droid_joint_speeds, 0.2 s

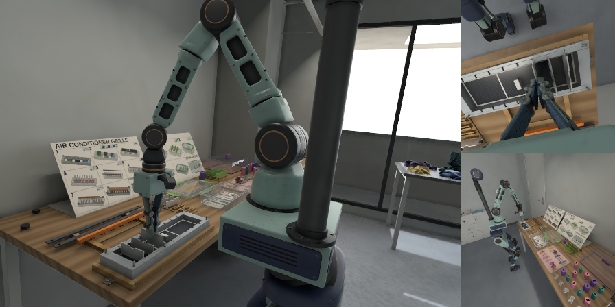R joints 6 29 21 133 -29 21 40, 366 80 840, 1 0 -100, 0 100 0, 2. Torso joints 359. Base. Camera -138 610 1211, 44 -88 -17, -88 -46 8

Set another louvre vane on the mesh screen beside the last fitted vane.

[-0.06, 0.08, -0.03, -0.02, -0.20, -0.02, 0.22, 1.00, 0.001, 0.000, 0.000, 0.00]
